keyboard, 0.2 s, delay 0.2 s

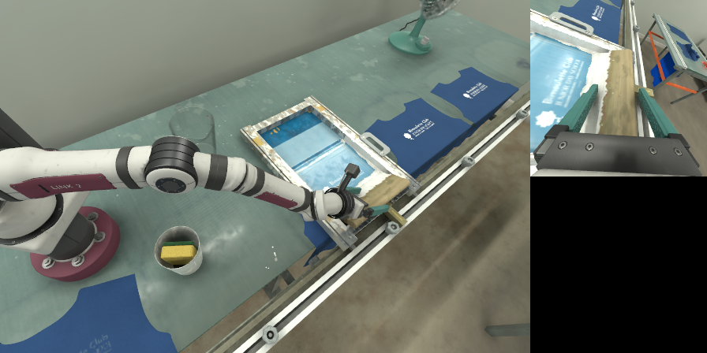R 310 569 318, 78 51 36, 56 -30 -77, 76. Camera 619, 4 83 56, 100 -5 0

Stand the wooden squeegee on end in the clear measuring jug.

> x40
